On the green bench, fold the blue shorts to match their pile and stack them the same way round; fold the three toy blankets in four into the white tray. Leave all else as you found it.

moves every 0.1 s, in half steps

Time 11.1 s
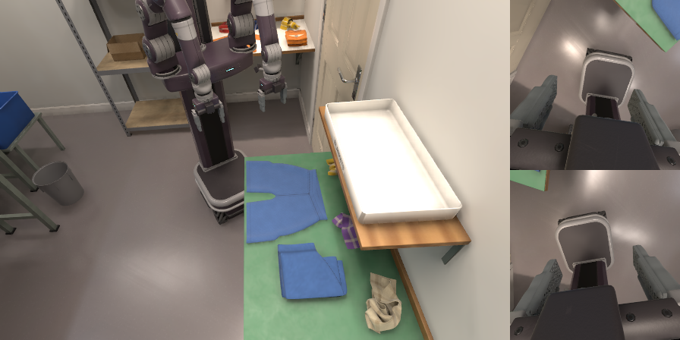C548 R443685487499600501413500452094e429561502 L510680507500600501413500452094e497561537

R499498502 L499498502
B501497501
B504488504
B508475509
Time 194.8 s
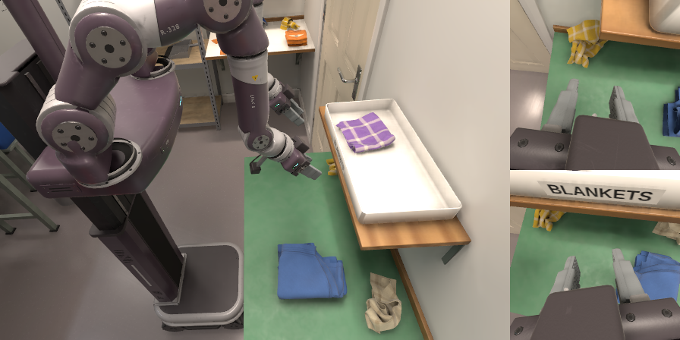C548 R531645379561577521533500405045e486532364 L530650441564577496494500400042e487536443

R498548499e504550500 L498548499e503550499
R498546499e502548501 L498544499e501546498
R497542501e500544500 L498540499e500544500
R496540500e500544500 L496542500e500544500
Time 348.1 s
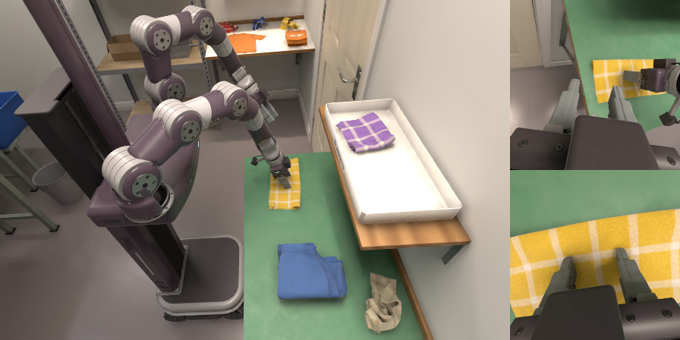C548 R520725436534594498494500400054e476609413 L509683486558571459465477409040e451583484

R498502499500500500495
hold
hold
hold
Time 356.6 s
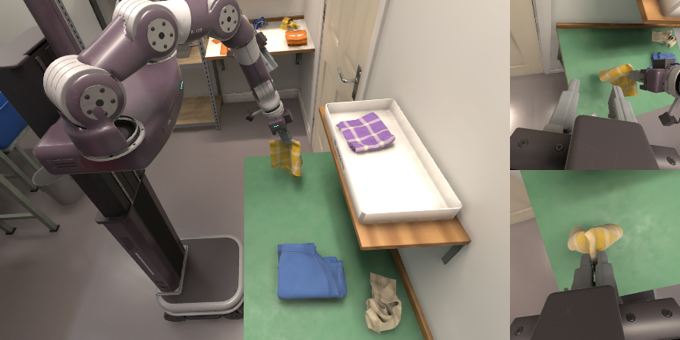C548 R520670436534594498494500400009e476555413 L509628486558571459465477409040e451528484

hold
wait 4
R497484482500514500500 L492514467497508489503
R495470465501528503500 L487530436494516478506
R494464455500536504500 L482538420492518474500
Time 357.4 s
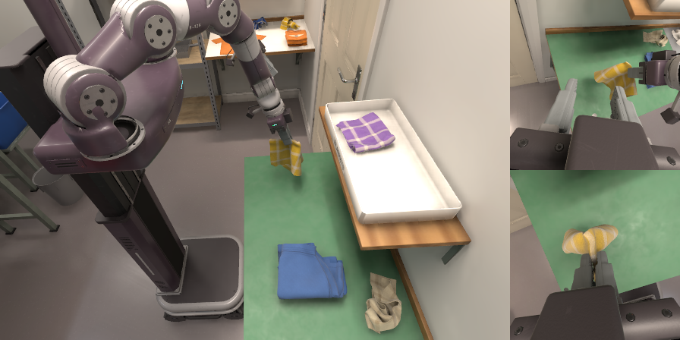C548 R520668433533594495484500401009e477552412 L508632480560565454458477412046e451532484

R495464453500536504500 L482536420492518474503e517552510
R497464454498536503500 L482538420492520474500e527556518
R496466456498536503500 L483538423492520474500e533560519
R496466456498536503500 L482540424492518474500e533566515
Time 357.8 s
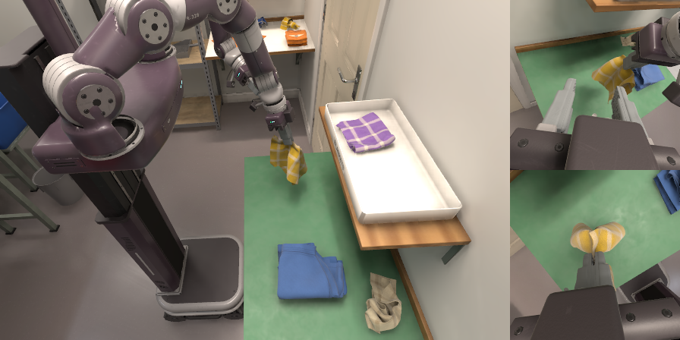C548 R519660423528595485457499410003e478545409 L505641462564549441441482421049e456543487

R496464456500536504500e505482491 L481538422493518473505e530572508
R493464456500536504500 L480536421493518473500
R494464455500536504500 L478536420490520473503
R494464455500536504500 L478536420490520473500
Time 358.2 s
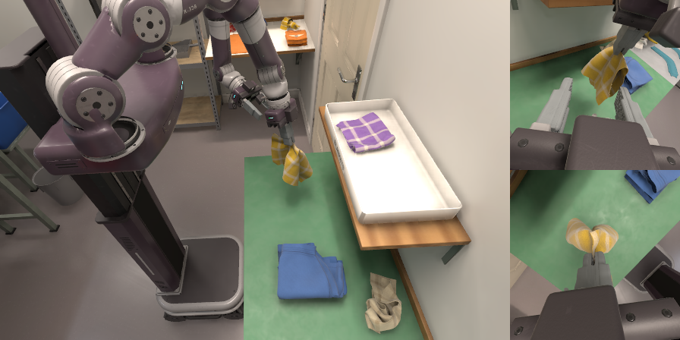C548 R518653414520596479435497424003e479538405 L501649446563533430428490431057e462559486

R495466457498536503500 L479538422492518474503
R497464459498536503500 L480538423492518474500
R496466460500532504500 L482534429493518477500
R495478474501520503500 L486522452495512485500
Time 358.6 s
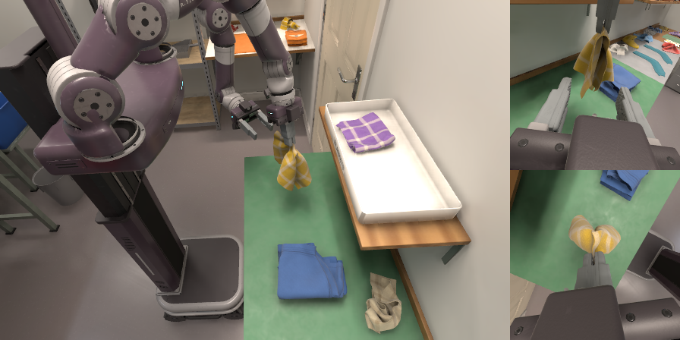C548 R518647407513596475420495440003e480532400 L498656433559519422420499440060e465576480

R495490488500508500500 L492508479
hold
hold
hold
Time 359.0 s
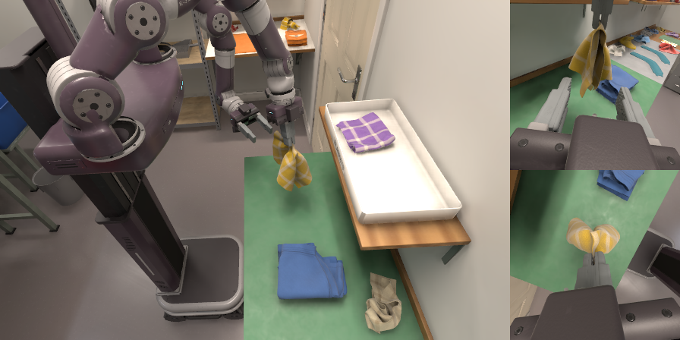C548 R518645406512596475418495443003e480531399 L498657431558517420419500441060e466578479

hold
hold
hold
hold
